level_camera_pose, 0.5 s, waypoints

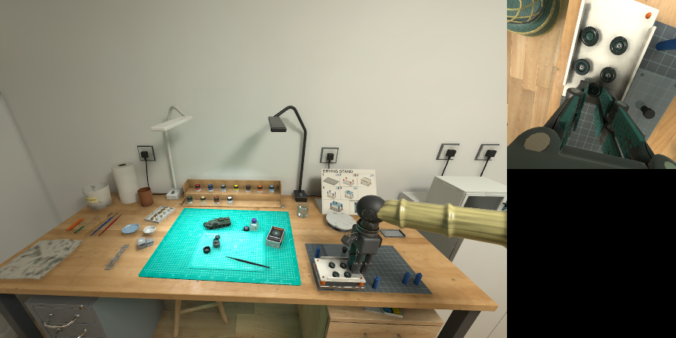R 366 577 515, 0 100 -1, 3 1 100, 21. Base. Camera 646, 0 38 93, 100 0 0
R592644379500600499503501600021 B500500500

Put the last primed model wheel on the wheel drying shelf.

R592645379500600498503502600036
